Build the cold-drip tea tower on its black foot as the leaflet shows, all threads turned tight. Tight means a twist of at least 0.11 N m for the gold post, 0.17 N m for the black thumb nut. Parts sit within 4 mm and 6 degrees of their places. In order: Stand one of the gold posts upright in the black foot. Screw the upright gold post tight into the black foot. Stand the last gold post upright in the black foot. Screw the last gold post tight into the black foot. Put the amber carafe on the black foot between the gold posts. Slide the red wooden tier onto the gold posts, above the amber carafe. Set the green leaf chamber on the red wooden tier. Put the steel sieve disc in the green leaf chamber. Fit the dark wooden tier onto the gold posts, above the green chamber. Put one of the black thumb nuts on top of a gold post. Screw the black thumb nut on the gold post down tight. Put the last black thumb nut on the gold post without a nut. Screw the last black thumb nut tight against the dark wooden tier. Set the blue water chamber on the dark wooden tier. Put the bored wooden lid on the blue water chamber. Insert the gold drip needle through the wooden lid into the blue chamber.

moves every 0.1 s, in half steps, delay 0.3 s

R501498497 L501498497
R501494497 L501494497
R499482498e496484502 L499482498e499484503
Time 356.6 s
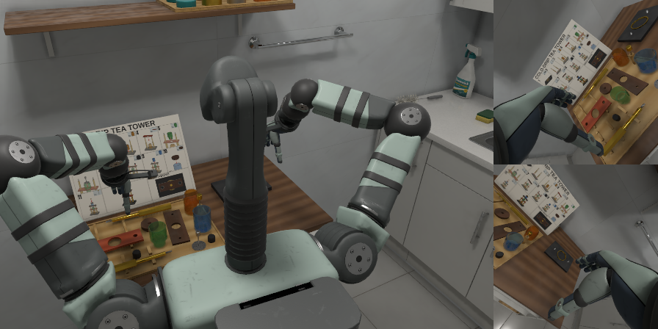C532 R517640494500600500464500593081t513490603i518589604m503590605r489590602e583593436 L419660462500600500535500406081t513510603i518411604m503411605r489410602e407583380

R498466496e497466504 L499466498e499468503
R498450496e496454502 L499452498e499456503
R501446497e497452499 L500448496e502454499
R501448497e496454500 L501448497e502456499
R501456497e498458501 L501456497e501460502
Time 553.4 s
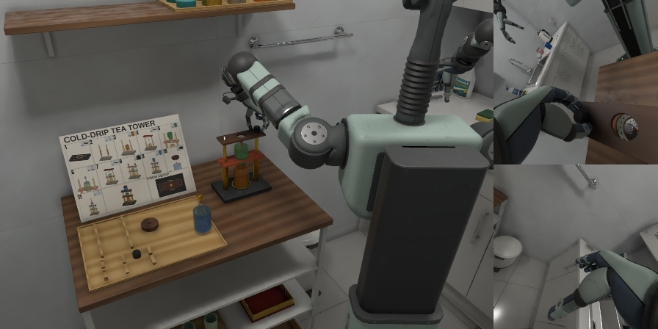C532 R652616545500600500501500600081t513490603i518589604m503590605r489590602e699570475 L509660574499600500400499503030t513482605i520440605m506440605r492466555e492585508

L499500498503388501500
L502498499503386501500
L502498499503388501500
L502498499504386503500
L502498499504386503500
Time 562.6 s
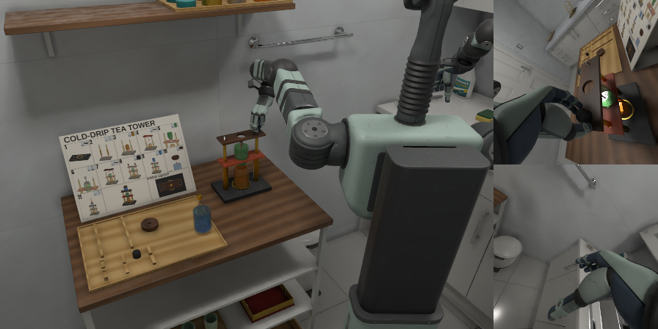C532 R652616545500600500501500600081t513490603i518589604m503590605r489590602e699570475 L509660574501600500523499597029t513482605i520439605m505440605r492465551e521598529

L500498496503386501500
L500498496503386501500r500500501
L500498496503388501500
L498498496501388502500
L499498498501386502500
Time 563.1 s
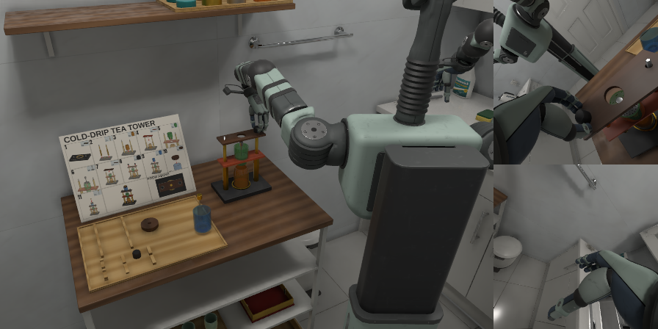C532 R652616545500600500501500600081t513490603i518589604m503590605r489590602e699570475 L509660574500600501429499570029t512482605i520440605m505440605r492466555e505593522

L499498498503384501500
L501498497503386501500e432482418
L501498497503388501500
L499500498503388501500
L499500498504386503500
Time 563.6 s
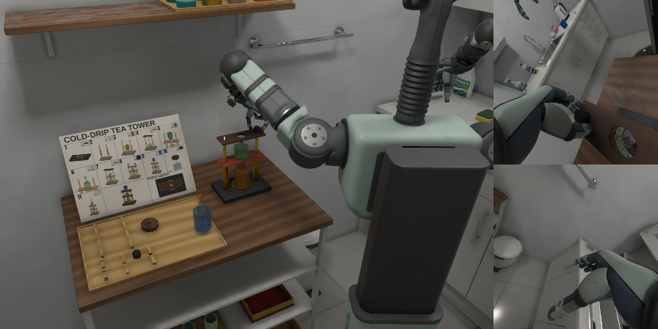C532 R652616545500600500501500600081t513490603i518589604m503590605r489590602e699570475 L509660574499600500401499486029t512482605i520440605m505440605r492466555e491584507

L501500497504386503500
L502498499503386501500
L502498499503386501500
L502498499503386501500
L502498499504386503500
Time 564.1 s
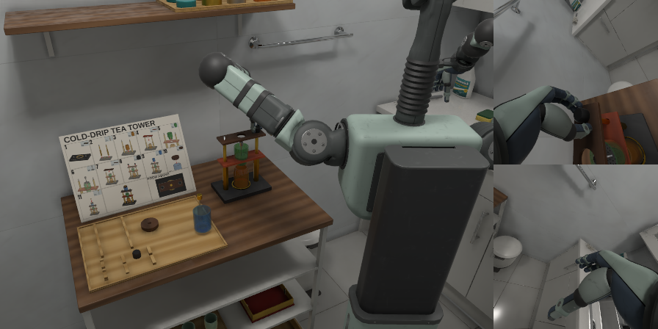C532 R651616544500600500501500600081t513490603i518589604m503590605r489590602e699569475 L510661573499600499460499409029t512482605i520440605m505440605r492466555e481582492

L503498501503386501500
L503498501503386501500
L501498497503386501500
L498498496503386501500e623516568
L498500496503386501500e630524560
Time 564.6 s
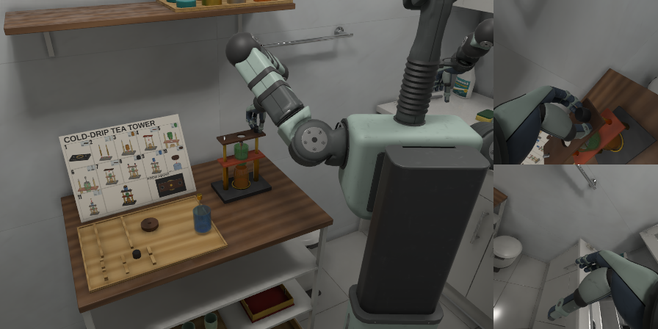C532 R652616545500600500501500600081t513490603i518589604m503590605r489590602e699569475 L509661573500600498564499423029t512482605i520440605m505440605r492466555e506572510

L499498498504386503500e631540553
L499498498503388501500e622562551
L499498498503398501500e601580546
L499498498502408499500e575598543
L501500497502410499500e555604535
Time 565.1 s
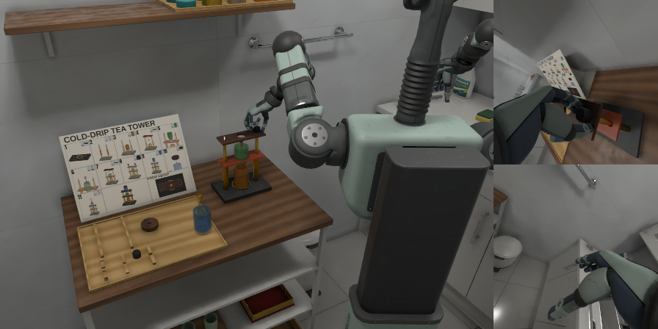C532 R652616545500600500501500600081t513490603i518589604m503590605r489590602e699570475 L509661573500600499599500516029t512482605i520440605m505440605r492466555e537580524

L502498499502410499500e521596525
L503496496500412500500
L499496494500442500500
L496498493500476500500
hold
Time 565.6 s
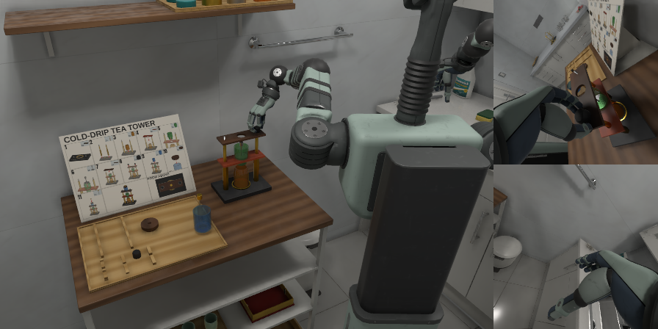C532 R652616545500600500501500600081t513490603i518589604m503590605r489590602e699570475 L509661574500600500553500585029t512482605i520440605m505440605r492466555e548603532

hold
hold
hold
L496502497
L496502497
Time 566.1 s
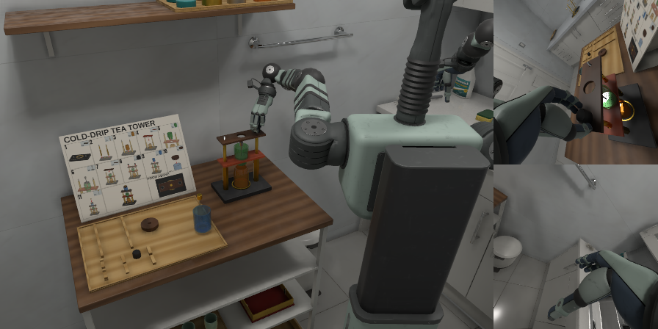C532 R652616544500600500501500600081t513490603i518589604m503590605r489590602e699570475 L509660573500600500537500593029t512482605i520440605m505440605r492466555e546605532

hold
hold
L498500496502504499500t500497500i500501500m500501500e496492497
L498500496500508500500t500494500i500505500m500505500e501486497
L500498496500510500500t500494500e503488496
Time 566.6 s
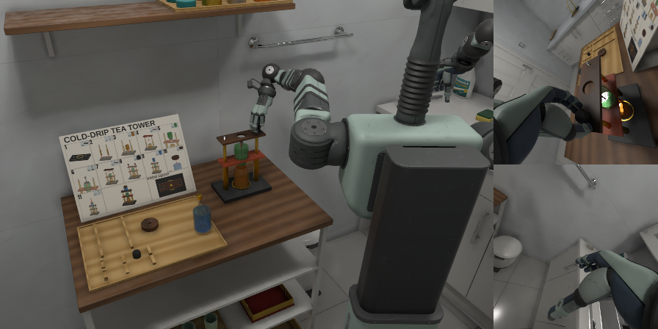C532 R652616545500600500501500600081t513490603i518589604m503590605r489590602e699569475 L509661574500600500537500593029t512482605i520440605m505440605r492466555e546605532

L500498496500510500500t500499500i500505500m500505500e503490496
L498500496500510500500i500505500m500505500
L498500496500516500500t500493498i500502499m500502499
L498500496499550498500t501485496i499504499m500504498r500500498
L497500495499588498500t502478493i499507498m500506497
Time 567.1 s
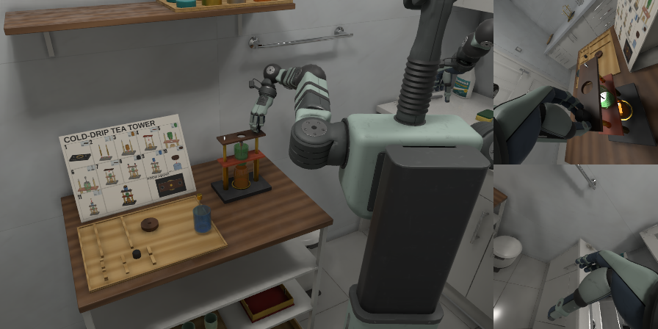C532 R652616545500600500501500600081t513490603i518589604m503590605r489590602e699570475 L509661574501600500544500590021t513479605i520445605m505445605r492466555e547601532

L497498495498608501500i499508497m500507497r500500497
L497498495500614500500t501482494e484390450
L496498497500616500500t500481494i498510497r500500498
L496498497499614498500r500500498
L496498497499616498500r500500498
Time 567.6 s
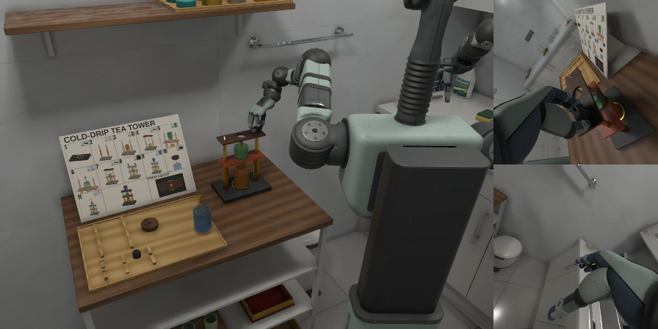C532 R652616545500600500501500600081t513490603i518589604m503590605r489590602e699570475 L509661573501600498589500545017t514475604i520446605m505447604r492466553e546580524

L498498496499614498500m500507497r500500498
L498498496500614500500
L496500497500614500500m500508497r500499498
L496498497497614499500
L496498497497614499500
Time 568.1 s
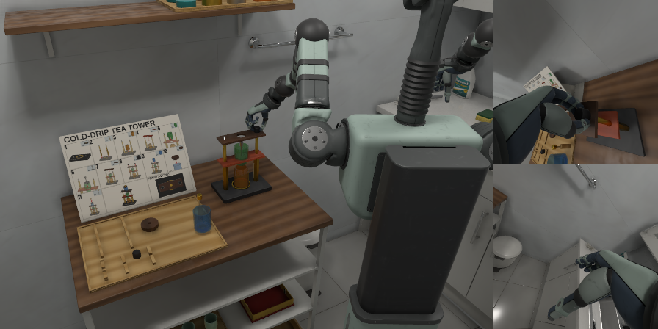C532 R652616545500600500501500600081t513490603i518589604m503590605r489590602e699570475 L510661573500600498585499447017t514474604i520445605m505446605r492466550e537563510

L497500499497614499500
L499498498497614499500t500483494r500499499
L499498498497618499500t500485495i499510497m500507497
L501498497497618499500t500488497i499508498m500506498
L501498497499616498500e439558521
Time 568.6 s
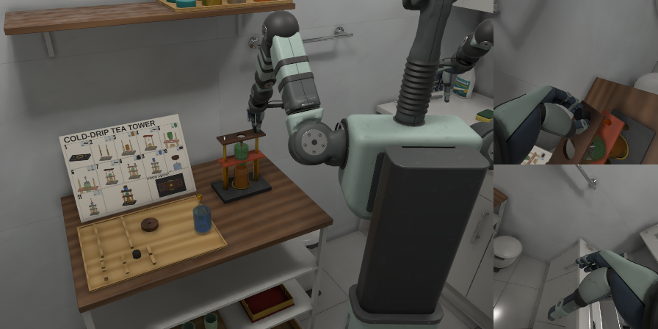C532 R652616545500600500501500600081t513490603i518589604m503590605r489590602e699570475 L510662573499600498509499400017t513475604i520445605m505446605r492465548e518560503

L501498497499616498500t500487496
L501498497499618498500i499507498m500505498
L503498496498616501500t500484495m500506498
L504498496497616499500t501482494i499509497m500507497
L502498495497616499500t501481493i499510497
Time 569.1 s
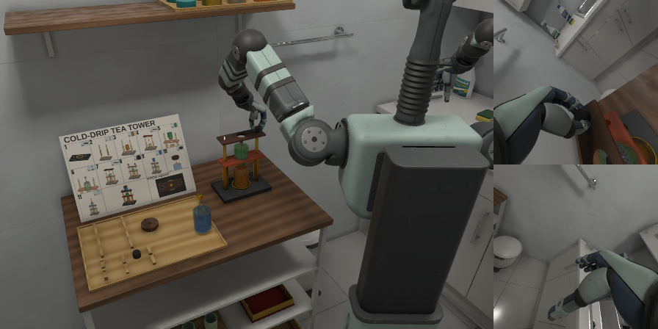C532 R652616545500600500501500600081t513490603i518589604m503590605r489590602e699569475 L509661574499600500413500450017t512476605i520446605m505447605r492464547e499577509

L500498496497616499500t501482494i499508498m500506498e512606550
L500498496498614501500t501480493i499509497m499507497
L501498493498612501500t501482494e557562548
L502500495498616501500t500488496i499507497m500505498e571534543
L502498495497616499500t501486496i498508498m500506498e571502531
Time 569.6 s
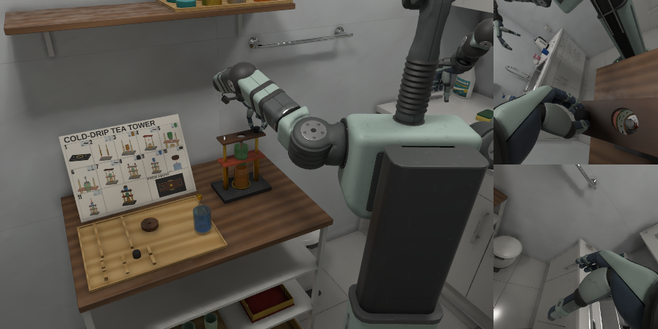C532 R652616545500600500501500600081t513490603i518589604m503590605r489590602e699570475 L508661574500600501413499549017t512475604i520446605m505446605r492464547e501602522

L502498495497616499500i499507498m500505498e570484523
L500498496500616500500t502484495i499508498m500506498e567474518
L500498496500608500500t501485496i499507498m500504499
L499496494499570498500t500487496
hold
